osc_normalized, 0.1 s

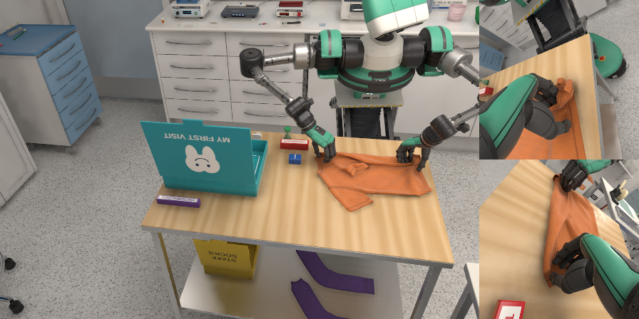R 428 -241 819, 1 0 -100, 38 92 1, 14, tips 15 32 124, 21 61 125, 4 62 126, -12 62 122, -28 64 110. L 486 72 823, 14 -1 -99, 93 34 12, 38, tips 15 -20 124, 21 -73 125, 4 -73 125, -13 -74 122, -28 -76 109. Base. Camera 1619 -419 1739, -78 -9 -62, -7 100 -6

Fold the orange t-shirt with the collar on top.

[0.000, 0.000, 0.000, 0.000, 0.000, 0.000, 0.70, 0.000, 0.000, 0.000, -0.006, 0.001, 0.000, 0.000, 0.000, 0.000, 0.000, 0.000, 0.000, 0.000, 0.000, 0.000, 0.001, 0.021, 0.001, 0.000, 0.000, 0.000, 0.20, 0.000, 0.000, 0.000, 0.000, 0.000, 0.000, 0.000, 0.000, 0.000, 0.000, 0.000, 0.000, 0.000, 0.000, 0.000, 0.000, 0.000, 0.000]
